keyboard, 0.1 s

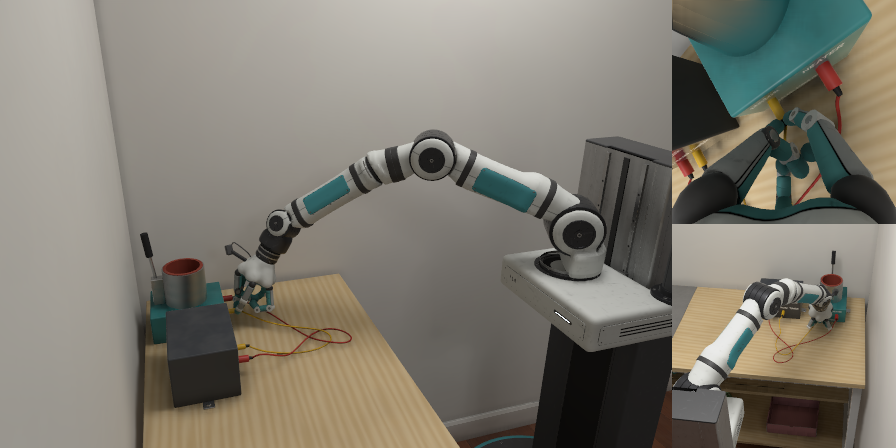R -256 726 1263, -49 86 -15, 82 51 25, 39, tips 0 28 100, 9 -1 147, 16 22 108, -16 21 108, -8 -1 146. Base. Camera 773, 0 37 93, 100 1 0

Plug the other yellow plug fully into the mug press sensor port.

> x1 index 0 2 0 little -2 2 1
